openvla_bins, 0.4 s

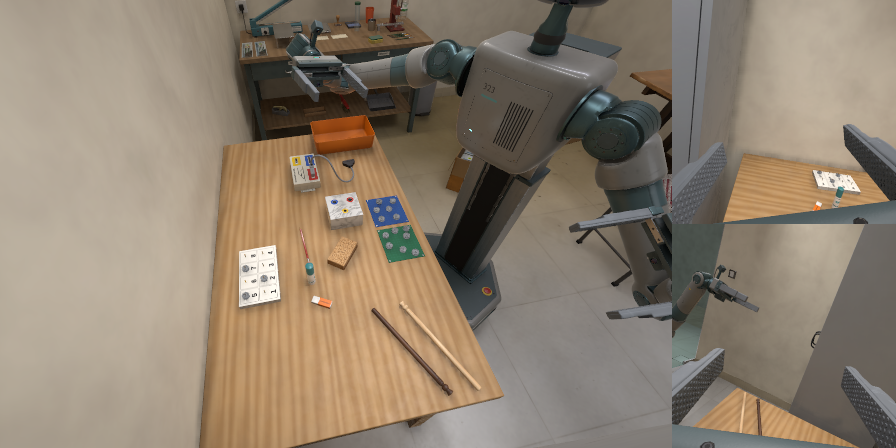R 11 -329 757, 44 72 -53, -88 24 -41, 128. L 414 69 472, -99 15 -1, -15 -93 34, 128. Base. Camera 864, -2 -65 -76

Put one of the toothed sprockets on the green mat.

126 127 130 128 128 128 255 126 126 129 128 128 128 255 128 128 128
